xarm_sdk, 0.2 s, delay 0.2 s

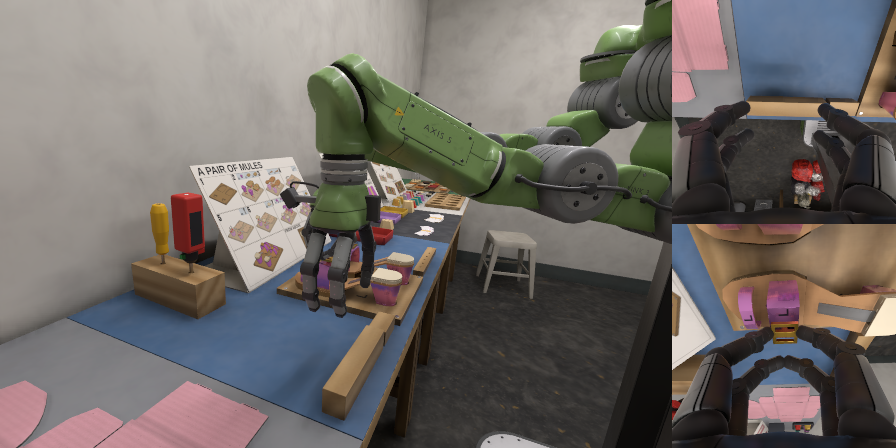R 595 207 97, 0 29 -96, -100 2 0, 23, tips 18 -18 147, 18 21 147, -18 5 142, -18 -6 142. L 468 415 138, -3 0 -100, 1 -100 0, 75, tips 18 45 146, 18 -46 147, -18 -45 146, -18 45 146. Base. Camera 303 816 347, 39 -88 -26, -91 -41 4
right.set_servo_cartesian([594.8, 206.5, 97.4, 180.0, 16.8, -90.9])
right.set_gripper_position(154)
right.move_thumb(18.1, -18.0, 146.8)
right.move_index(18.4, 21.0, 146.6)
right.move_middle(-18.4, 5.2, 141.8)
right.move_ring(-18.4, -6.1, 141.7)
left.set_servo_cartesian([468.1, 414.7, 137.6, 179.8, 1.5, 0.3])
left.set_gripper_position(507)
left.move_thumb(18.1, 45.3, 146.2)
left.move_index(18.4, -45.9, 146.7)
left.move_middle(-18.4, -44.8, 146.4)
left.move_ring(-18.4, 45.4, 146.3)
base.move(0.0, 0.0, 0.0)

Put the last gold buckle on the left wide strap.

right.set_servo_cartesian([595.6, 206.9, 93.8, 180.0, 16.8, -90.8])
right.set_gripper_position(55)
right.move_thumb(18.1, 0.6, 139.4)
right.move_index(18.4, -5.2, 135.2)
right.move_middle(-18.4, -4.5, 136.5)
right.move_ring(-18.4, 3.6, 137.2)
left.set_servo_cartesian([468.1, 414.9, 137.5, 179.8, 1.5, 0.3])
left.set_gripper_position(503)
left.move_thumb(18.1, 45.1, 146.2)
left.move_index(18.4, -45.0, 146.7)
left.move_middle(-18.4, -45.1, 146.4)
left.move_ring(-18.4, 45.5, 146.3)
base.move(-0.1, 0.0, 0.0)
